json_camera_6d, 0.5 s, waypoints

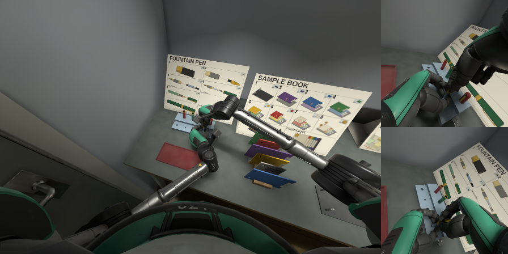R 67 -15 615, 1 60 80, -41 -73 55, 1, tips 16 39 124, 23 53 125, 6 57 126, -10 43 56, -22 41 51. L 65 11 648, 42 -30 86, 88 38 -29, 12, tips 15 -33 124, 24 -60 126, 6 -60 125, -10 -42 58, -22 -41 52. Base. Head 1 50. Camera 572, 0 -60 -80
{"right": {"position": [0.067, -0.015, 0.615], "rotation": [-0.913, 0.333, -0.235, -0.407, -0.726, 0.554], "gripper": 0.001, "thumb": [0.016, 0.039, 0.124], "index": [0.023, 0.053, 0.125], "middle": [0.006, 0.057, 0.126], "ring": [-0.010, 0.043, 0.056], "little": [-0.022, 0.041, 0.051]}, "left": {"position": [0.065, 0.011, 0.648], "rotation": [0.233, -0.875, -0.425, 0.879, 0.377, -0.293], "gripper": 0.012, "thumb": [0.015, -0.033, 0.124], "index": [0.024, -0.060, 0.126], "middle": [0.006, -0.060, 0.125], "ring": [-0.010, -0.042, 0.058], "little": [-0.022, -0.041, 0.052]}, "base": [0.000, 0.000, 0.000], "head": [0.018, 0.874]}

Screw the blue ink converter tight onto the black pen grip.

{"right": {"position": [0.068, -0.017, 0.616], "rotation": [-0.109, 0.792, -0.601, -0.994, -0.086, 0.068], "gripper": 0.000, "thumb": [0.017, 0.052, 0.119], "index": [0.022, 0.048, 0.123], "middle": [0.006, 0.049, 0.122], "ring": [-0.010, 0.043, 0.056], "little": [-0.022, 0.041, 0.051]}, "left": {"position": [0.065, 0.011, 0.648], "rotation": [0.233, -0.875, -0.425, 0.879, 0.376, -0.292], "gripper": 0.012, "thumb": [0.015, -0.033, 0.124], "index": [0.024, -0.061, 0.126], "middle": [0.006, -0.061, 0.126], "ring": [-0.010, -0.040, 0.065], "little": [-0.022, -0.040, 0.058]}, "base": [0.000, 0.000, 0.000], "head": [0.017, 0.874]}
